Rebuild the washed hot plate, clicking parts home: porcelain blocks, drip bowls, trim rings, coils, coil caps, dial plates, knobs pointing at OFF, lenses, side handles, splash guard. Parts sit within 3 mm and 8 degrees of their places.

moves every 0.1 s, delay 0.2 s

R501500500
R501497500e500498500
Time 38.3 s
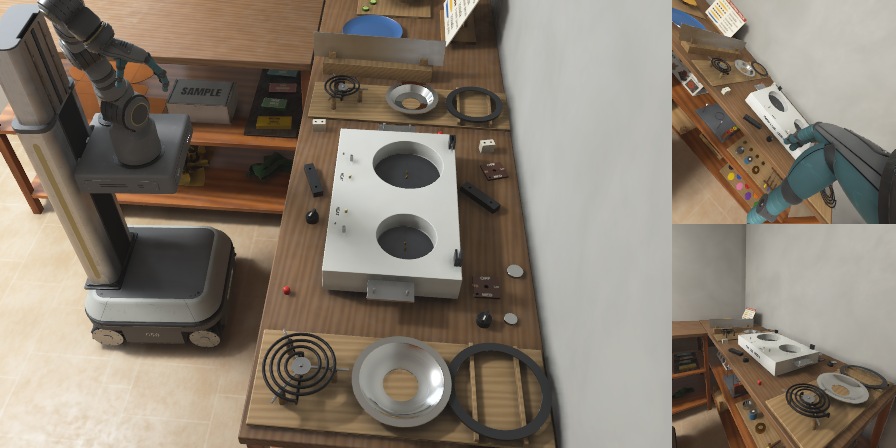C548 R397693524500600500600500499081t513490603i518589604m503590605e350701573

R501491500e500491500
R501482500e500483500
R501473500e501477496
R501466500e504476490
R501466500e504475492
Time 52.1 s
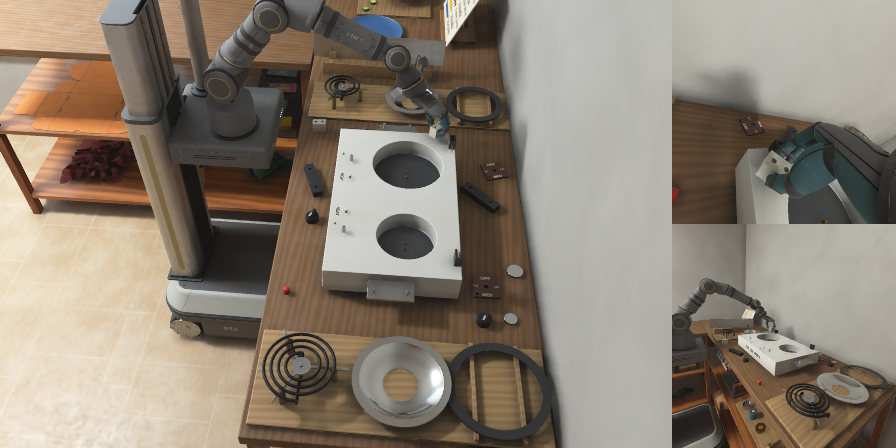C548 R563755563518598513571496430017t512525605i518554605m503554605e462688592

R464499450500458498500
R468505455501462497500
R474514463501468497500
R482521475501478498500
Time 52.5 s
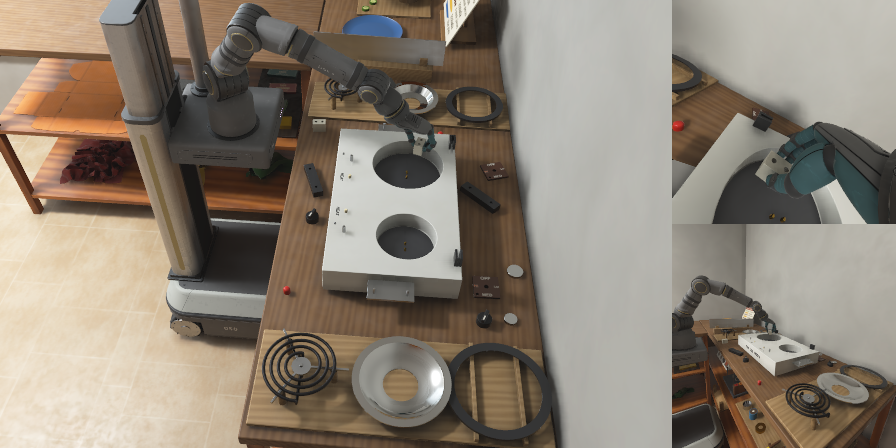C548 R549756547510598519596496473017t512525605i518554605m503554605e448690566

R490523486
R495517494
R498510498
hold
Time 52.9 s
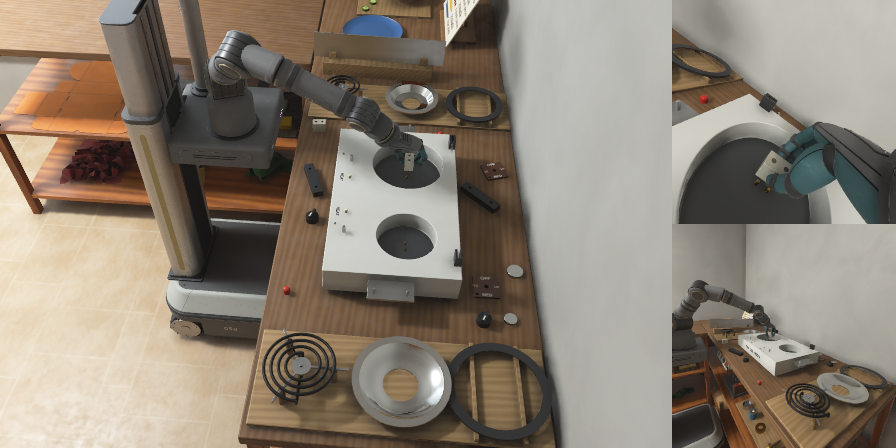C548 R545762541508597521599494491017t512525605i518554605m503554605e444696557

Ri499485495m501494498
hold
hold
hold
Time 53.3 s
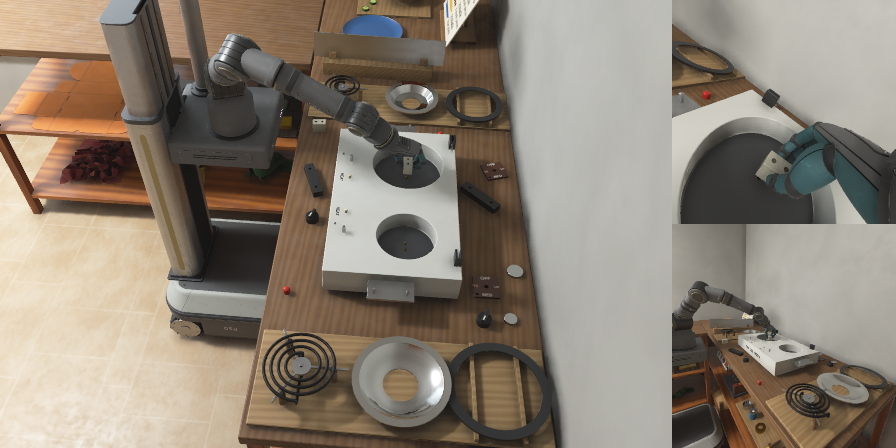C548 R544763540508597522599494491017t512525605i518553605m504554605e444697555

hold
R501500500
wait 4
R500502500502500500500
R500505500503501501500
R500507499503501501500
R500507499
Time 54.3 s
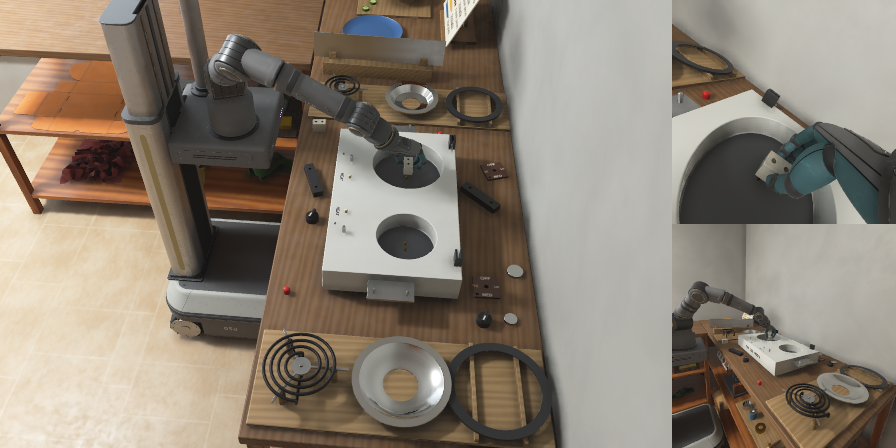C548 R545764541508597522599494491017t512525605i518553605m504554605e445698555

R500507499
R500506500
R500506500
R500506500
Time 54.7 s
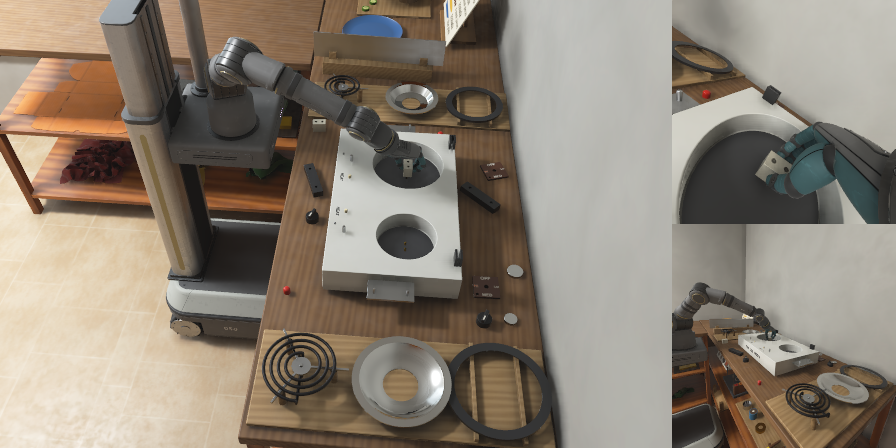C548 R545766540507597524599495490017t512525605i518553605m504554605e445699554

R500506500
R500505500
hold
hold
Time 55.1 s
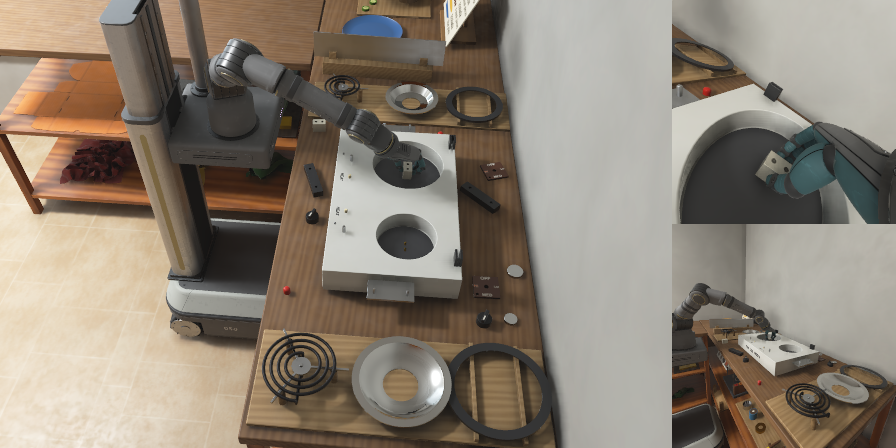C548 R545768540507597524599495490017t512525605i518553605m504554605e445699554

hold
Rt504528488i499480491m500492497
Rt507540477i499471485m500487495
R501501500t507542474i498470483m500486494
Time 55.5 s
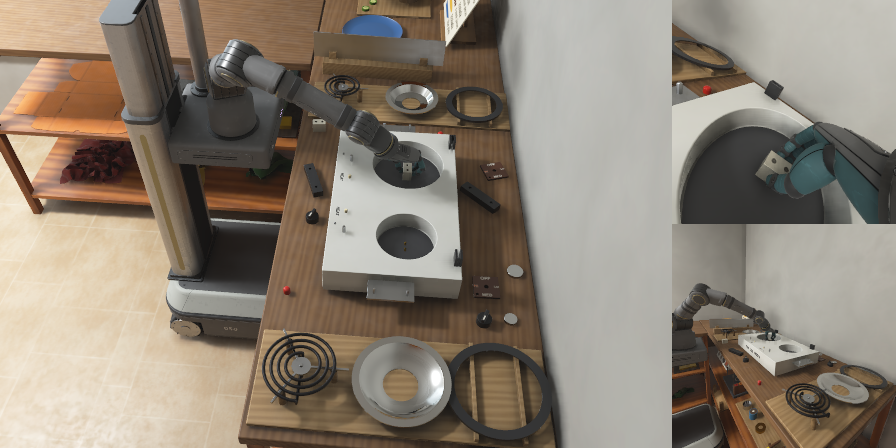C548 R544769540507597524599495490017t512525605i518553605m504554605e445700553

R501503500t507542474i498470483
R501505500i499469483m500486494
R501508500
R501510500
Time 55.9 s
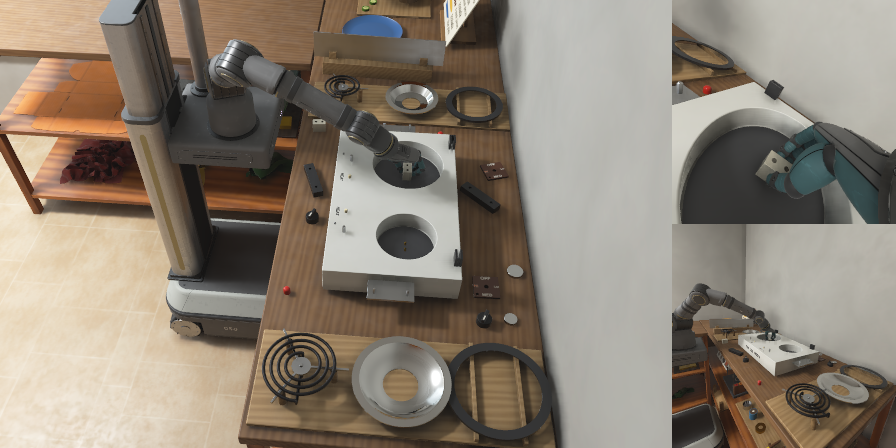C548 R544769540507597524599495490016t513526604i518553605m504554605e445700553

R501512500
R501514500
R501515501t506542474i499471485m501485493
R501517501501500501500
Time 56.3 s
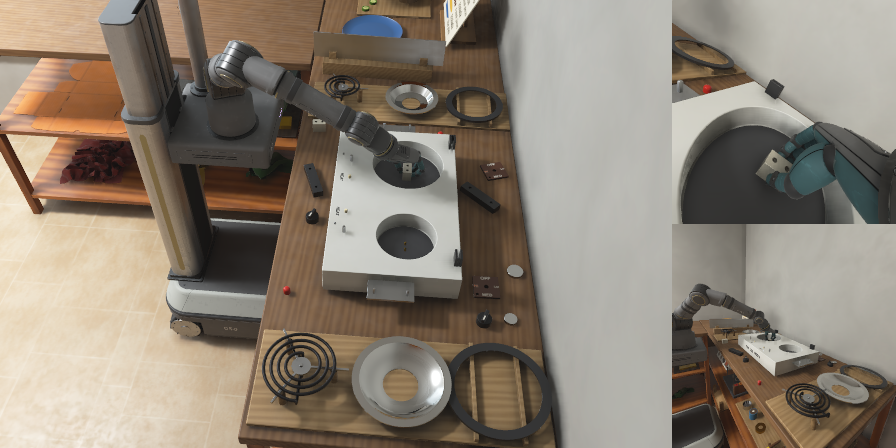C548 R544769540508597524599495490015t513525604i517553605m503553605e446700553

R501519501
R501522501
R502501500500500501500
hold
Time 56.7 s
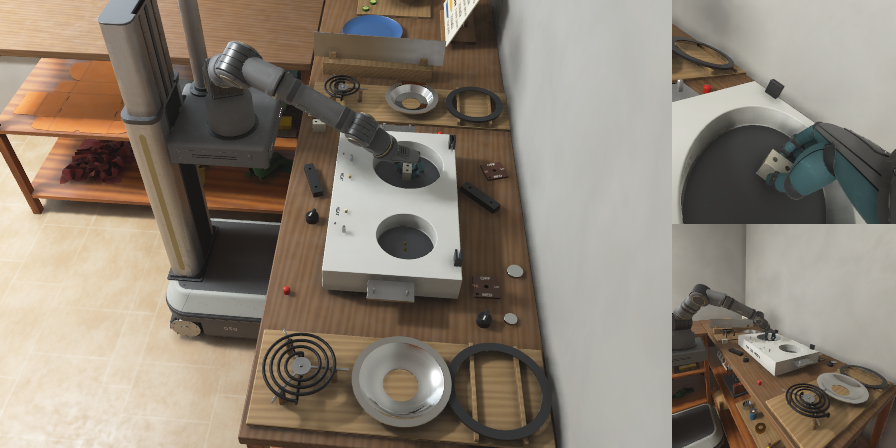C548 R544770540508597525599494490015t513525604i518553605m502553604e446701553

hold
hold
hold
hold
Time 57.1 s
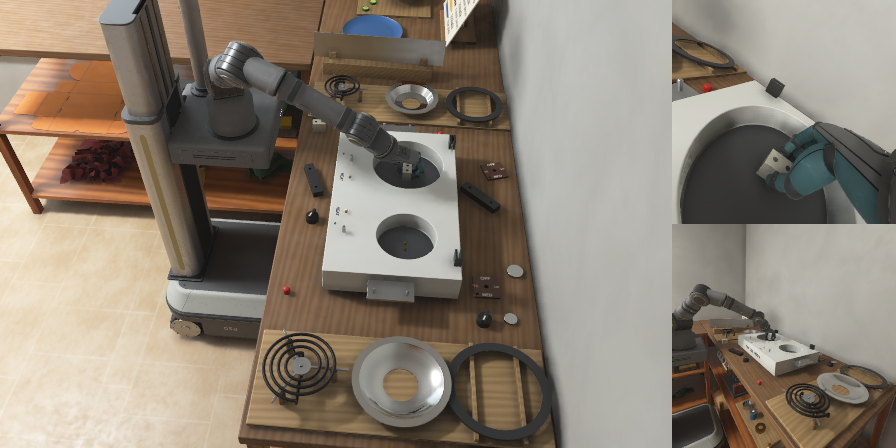C548 R544770540507597525599495490016t513525604i518552605m502553605e445700553

R501500500
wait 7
Rt505536481i499476489m502488495
Rt501515495i500491497m501495498
Rt500499500i500501500m499500500
Rt500499500i500501500m499501500
R500500500t500499500i500502500m499502500
Rt500499500i500502500m500503500
Rt500496499i500505500m500505500
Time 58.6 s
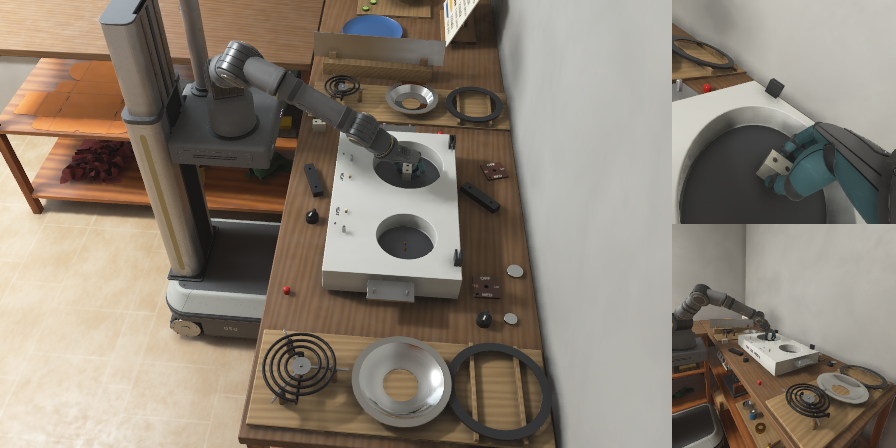C548 R545770540507597525599495490021t513522605i518555605m502555605e445700553

Rt500490499i500510500m501510500
Rt500492500i500508500m501508500
Rt500495500m501505500
Rt500499500m501501500
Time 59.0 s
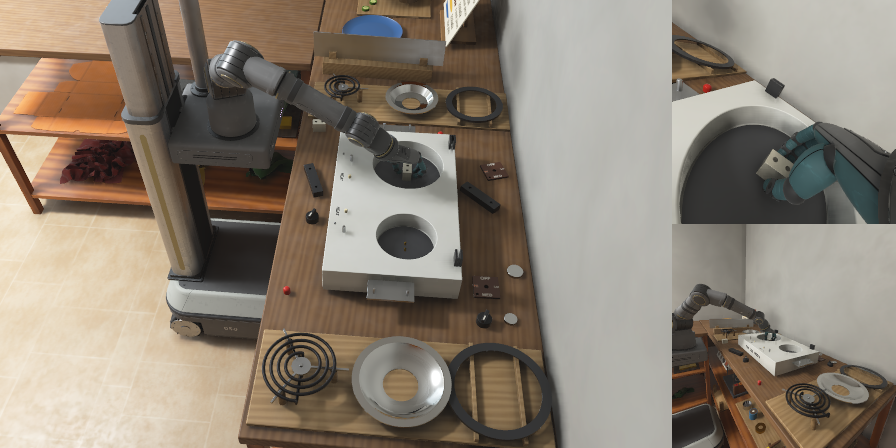C548 R545770540507597524599495490036t513515604i518563605m502563605e445700553

Rt500501500
R500499500
R500491500
R500480502
R499469512500495501500
R498463526499490501500
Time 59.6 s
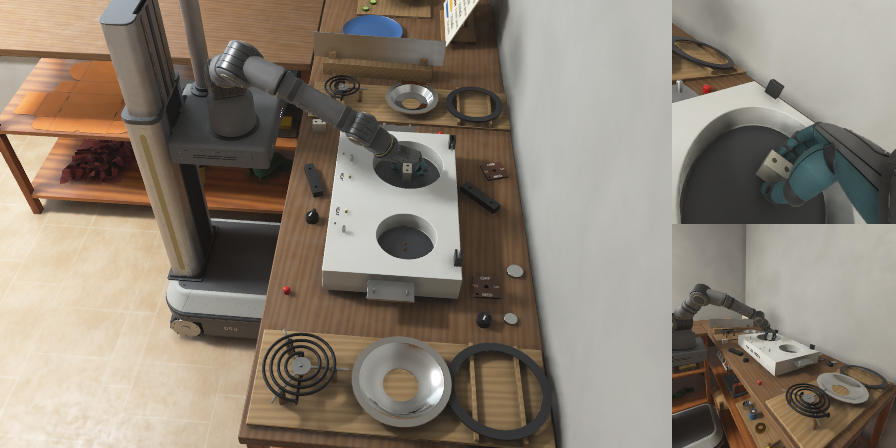C548 R545768540507597524599495490037t513514604i518564605m503564605e445699554

R496470547497481501500
R493481567496473501500
R491492580495468500500
R491497586495465500500
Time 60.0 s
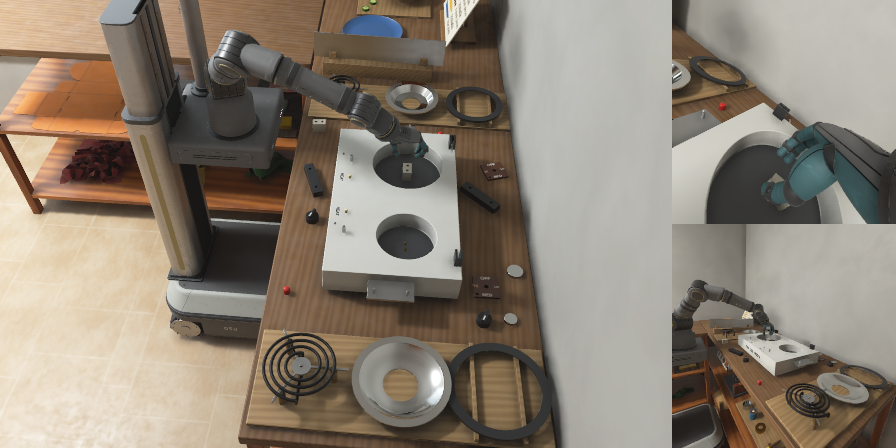C548 R543758552503597523600496506037t513514604i518564605m503564605e444694558

R490499588495464499500
R490500588495464499500
R490503582496466499500
R491505573496468499500
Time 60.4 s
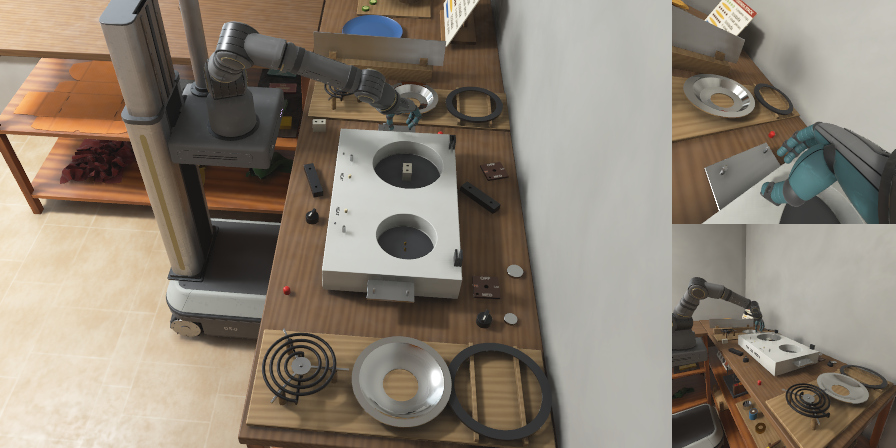C548 R540758579496599517590497543037t513514604i518564605m503564605e445692561

R493510555498477499500
R496514536499486499500
R498513519
hold
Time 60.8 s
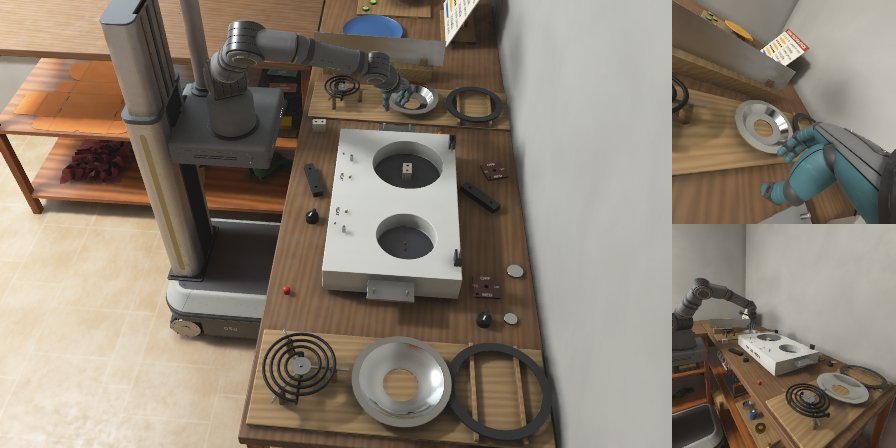C548 R538760598493599511575498566037t513514604i518564605m503564605e449693563

hold
hold
hold
hold
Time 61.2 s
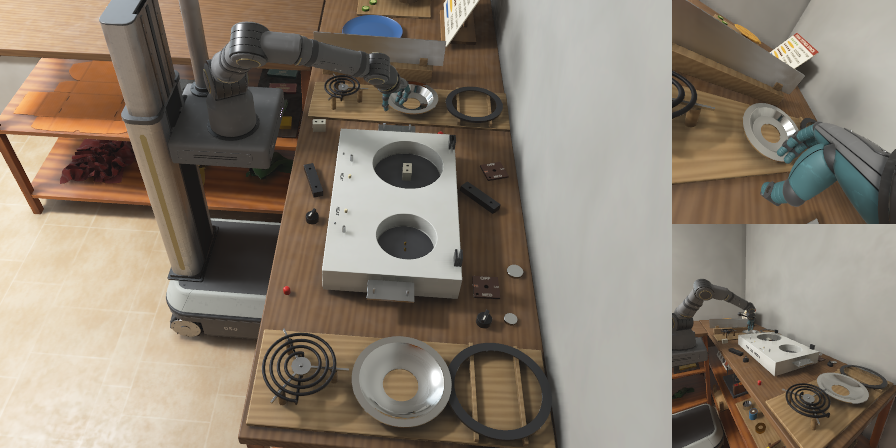C548 R538762600493599511573497568037t513514604i518564605m503564605e450693563

R500496499e499498497
R500488499e499490497
R500478499e499481498
R500470500e499473500
R500465500e499469501
R500465500e499468501
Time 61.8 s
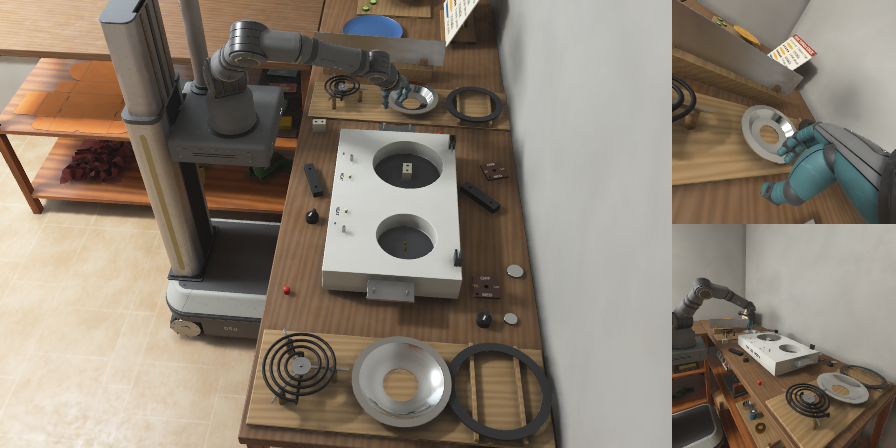C548 R538758600493599512574497568037t513514604i518564605m503564605e450689562

R500467500e499469501
R500471500e500471500
R500475499e501473499
R500482499e502478498
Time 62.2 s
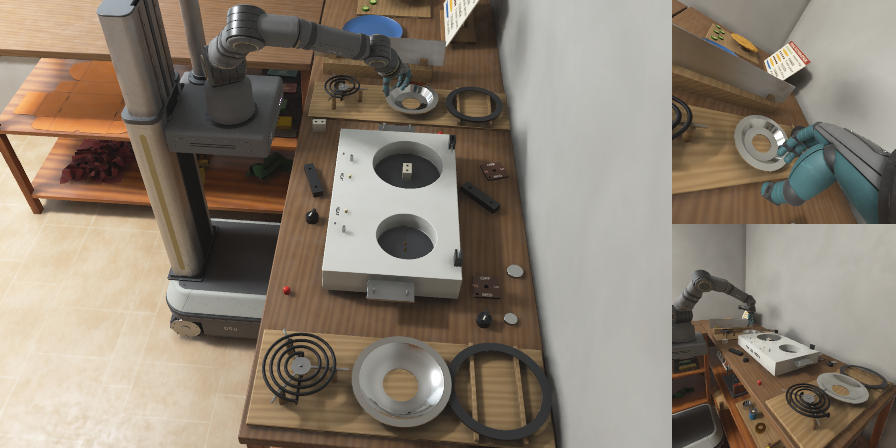C548 R538748600493599511574497568037t513514604i518564605m503564605e450679562

hold
R500496500
hold
hold
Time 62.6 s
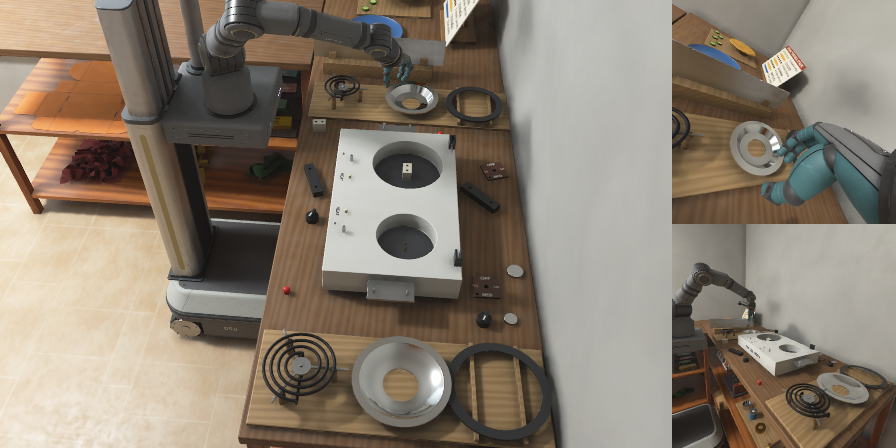C548 R538742600493599511574497568037t513514604i518564605m503564605e450674562

hold
B499497500
B497488500
B494476500
B490464500
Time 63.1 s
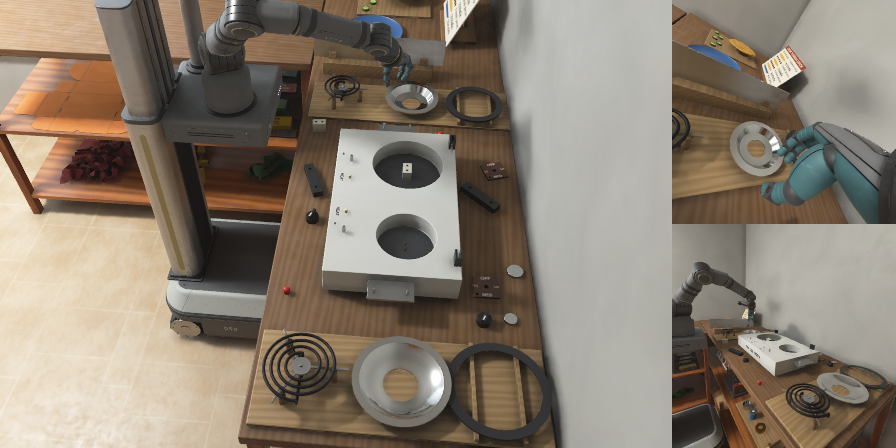C548 R537742600493599511574498568037t513514604i518564605m503564605e449674560

B487454499
B485447499
B484441499
B483437500
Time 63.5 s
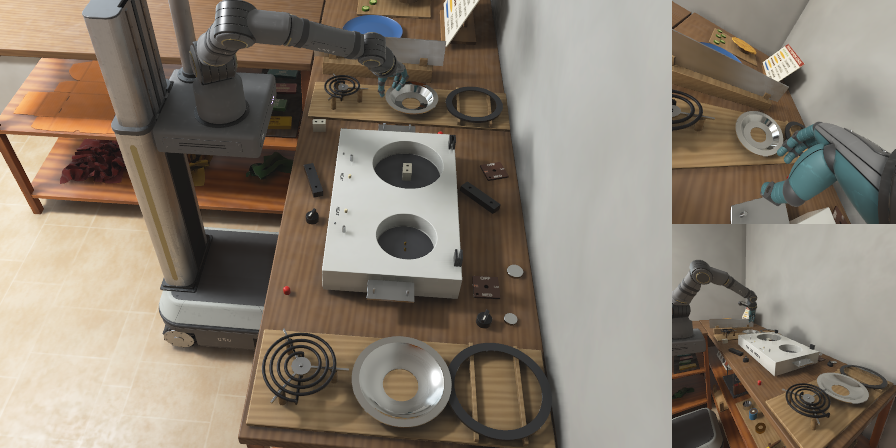C548 R531742583493599511574497568037t513514604i518564605m503564605e443674542

B483436499
B483438499
B484442499
B486448500
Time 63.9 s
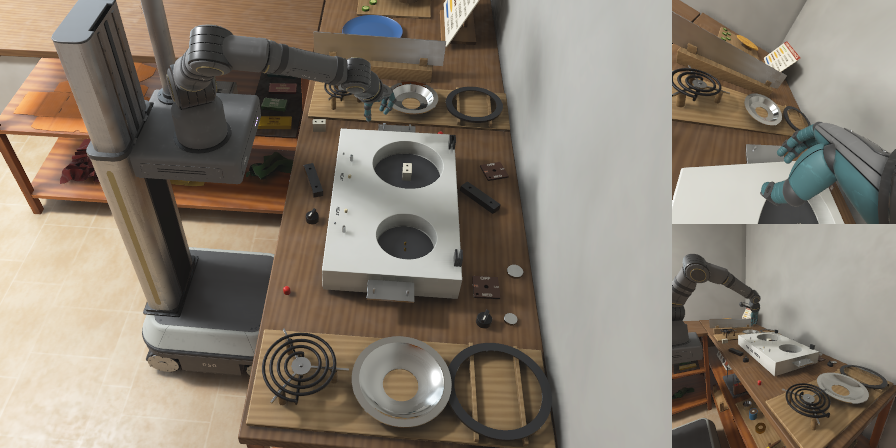C548 R522742557493599512574497567037t513514604i518564605m503564605e433674516

R501500501 B488456500
B491466500
B494477499
B497489500
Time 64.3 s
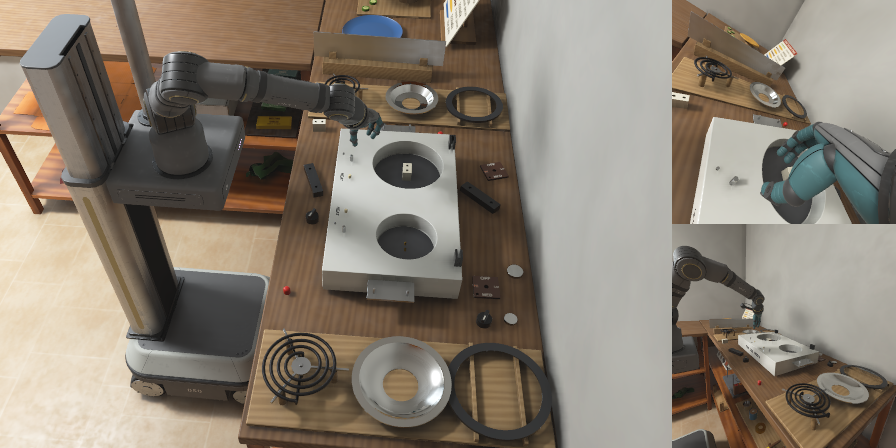C548 R514742536493599512574497567037t513514604i518564605m503564605e426674497

hold
hold
hold
hold
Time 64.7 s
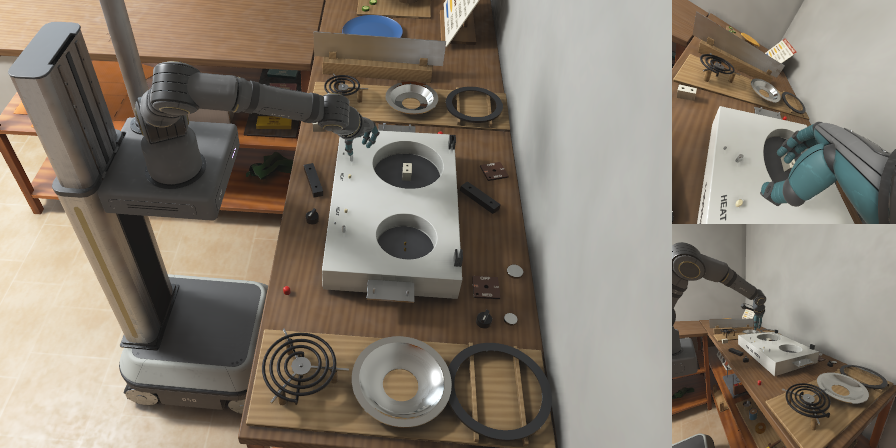C548 R513742532493599512574497567037t513514604i518564605m503564605e425674494

R496503509500496500500
R492508521499492499500
R485515539498486499500
R480521553497481498500
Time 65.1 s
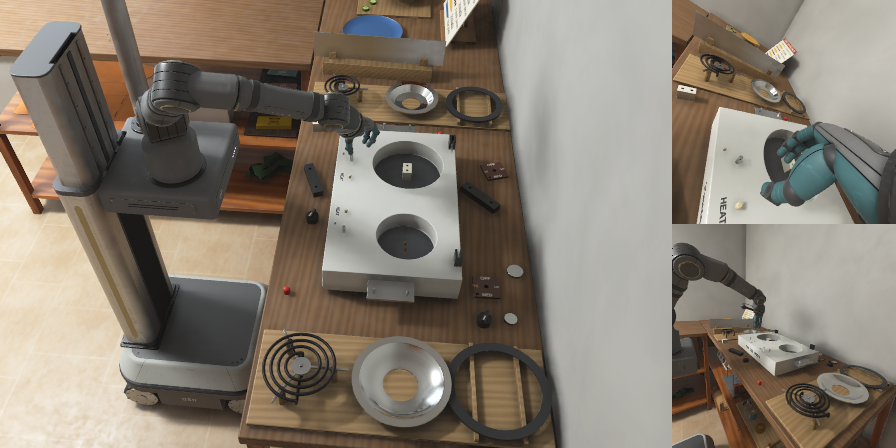C548 R513742533493599511573497568037t513514604i518564605m503564605e425674494

R475525566497476497500
R472528573497473497500
R470529577498471497500
R469530578498471496500
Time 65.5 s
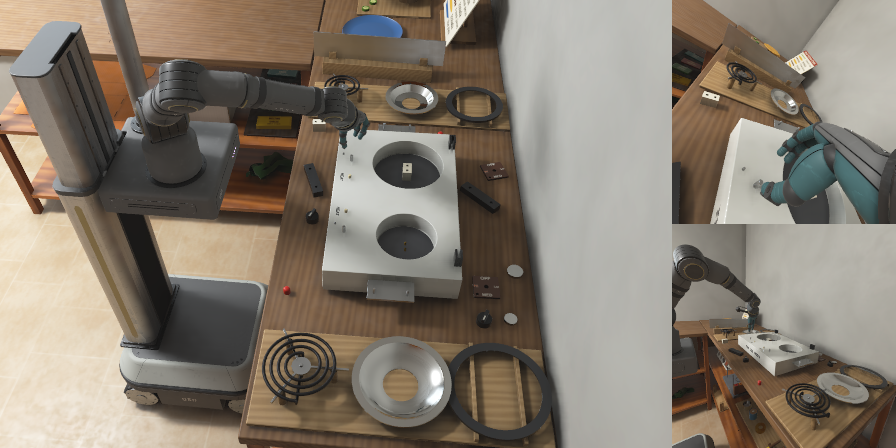C548 R506749550493600507557498582037t513514604i518564605m503564605e430675497

R468530578498471496500
R468530577498471496500
R470528573498473496500
R473525565499475496500
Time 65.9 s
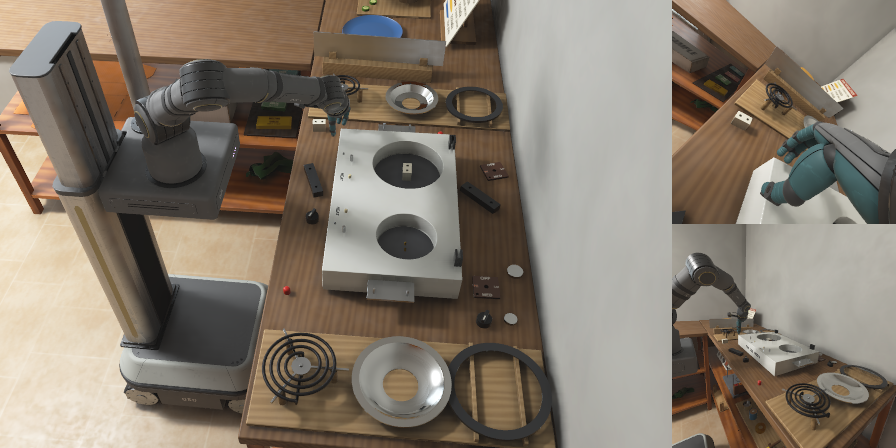C548 R497759574496600502529499596037t513514604i518564605m503564605e441678504

R478520552500480497500
R484514538500486498500
R491508522500492498500
R495504511500496499500
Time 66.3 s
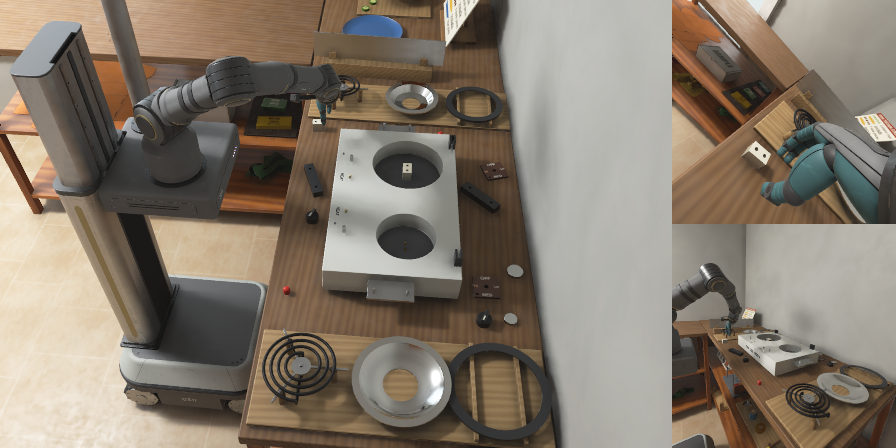C548 R489766594499600500504500600037t513514604i518564605m503564605e450683513

hold
hold
hold
R498507500t500499500i500501500m500501500
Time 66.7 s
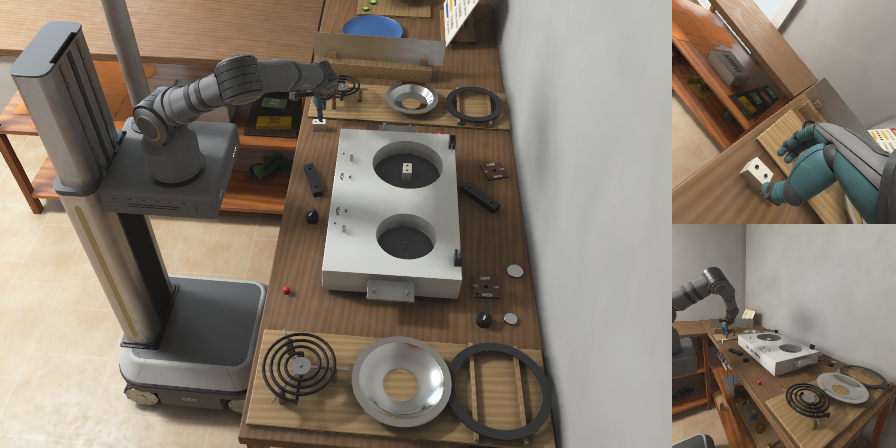C548 R488768598500600500499500600037t513514604i518564605m503564605e452684515

R497514500
R496520500
R497520500
R498520500
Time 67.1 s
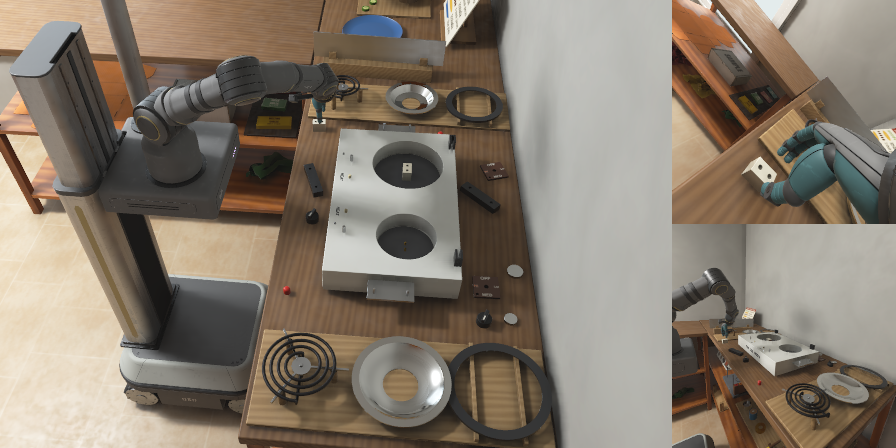C548 R487771598500600500498500600039t513514604i518565605m503565605e453685515

R499518500
R500513500
hold
hold
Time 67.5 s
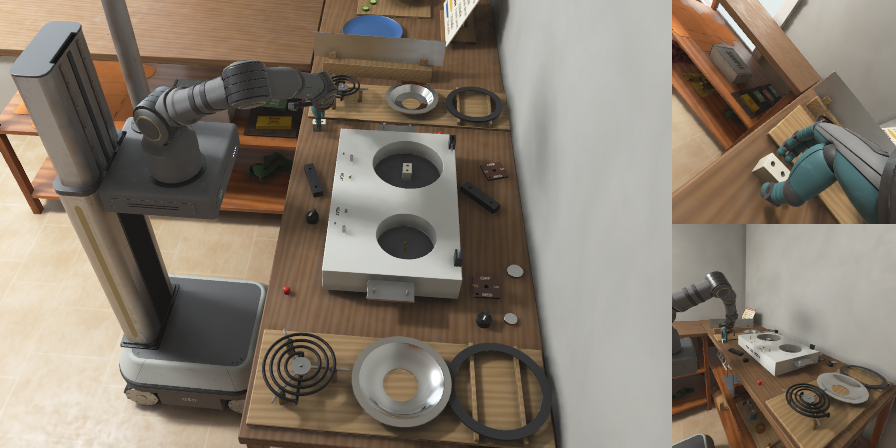C548 R486777598500600500498500600039t513514604i518565605m503565605e455688516

R500500499
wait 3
Rt500503500i500497500m500498500
Rt500505500i500495500m500495500
Ri500495500
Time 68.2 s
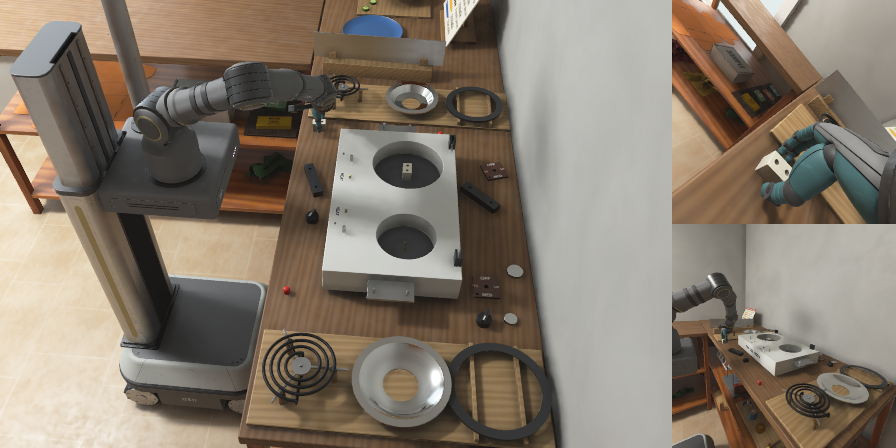C548 R487778598500600500498500600038t513514604i518565605m503565605e455688516

Rt500504500i500495500m500495500
Rt500504500i500495500m500495500
Ri500495500
Rt500504500i500495500m500495500
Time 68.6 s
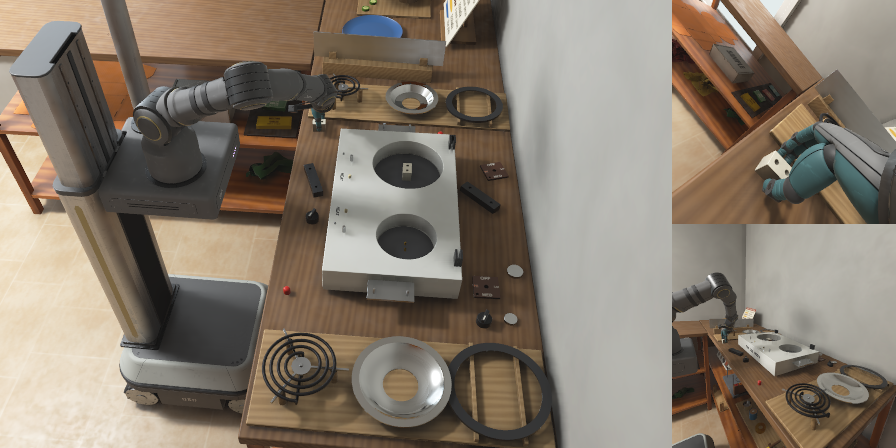C548 R486778598500600500498500600027t513519604i518558605m503559605e455688516

Rt500504500i500495500m500495500
Rt500504500i500495500m500495500
Rt500499500i500499500m500498500
Rt500507498i500496498m500499499
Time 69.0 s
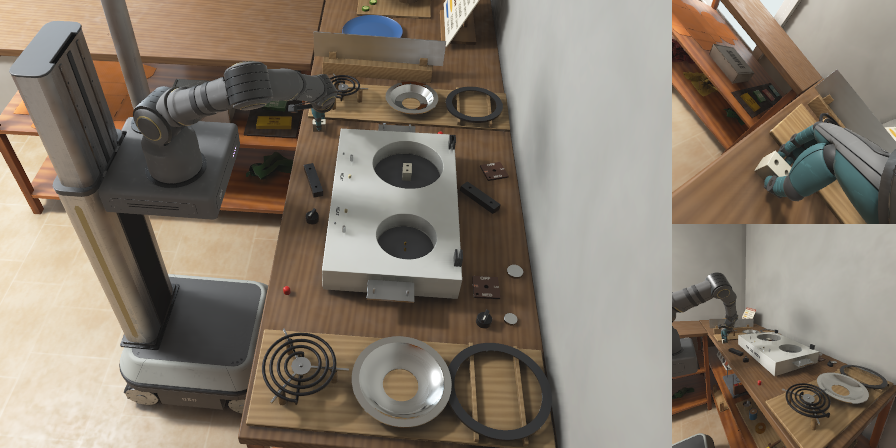C548 R486778598500600500498500600020t513522605i518553606m503554605e455688516

Rt501515496i499492497m500497498
R500499499t502521494i499488496m500495498
R500495499t502519494
R500489499i500487496m501494498
R500478499
